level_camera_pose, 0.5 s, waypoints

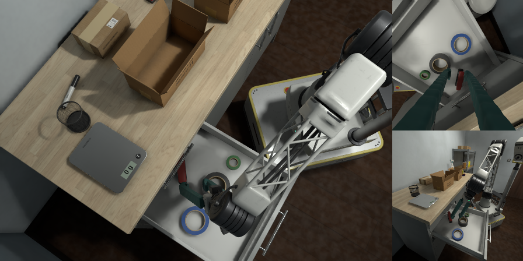R 4 1232 156, -22 93 28, -97 -18 -18, 60. Camera 1377, 0 96 30, 100 0 0
R501808289478593528403482482060

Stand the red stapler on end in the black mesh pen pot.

R488831300477592532403479488060
